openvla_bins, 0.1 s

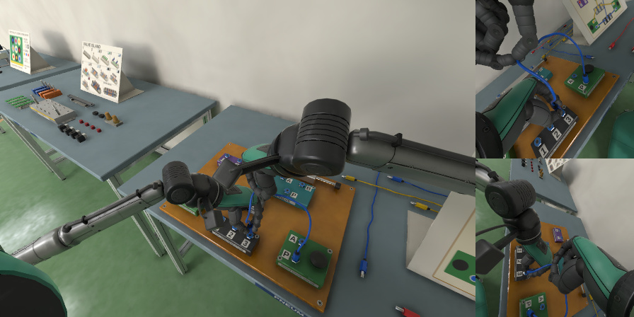R 38 66 410, 3 75 66, -40 -60 69, 0, tips 18 39 107, 19 52 108, 6 45 63, -10 43 56, -22 42 51. L 29 163 489, 21 82 53, -84 43 -33, 5, tips 15 -35 124, 24 -53 125, 7 -57 125, -10 -43 56, -22 -42 51. Base. Head 18 36. Camera 1335, -3 -75 -66

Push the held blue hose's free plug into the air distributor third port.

128 130 130 128 128 128 0 128 128 128 128 128 128 128 128 128 128 128 128 128 128 128 128 129 129 128 128 128 0 128 128 128 128 128 128 128 128 128 128 128 128 128 128 128 128 128 128 128 128
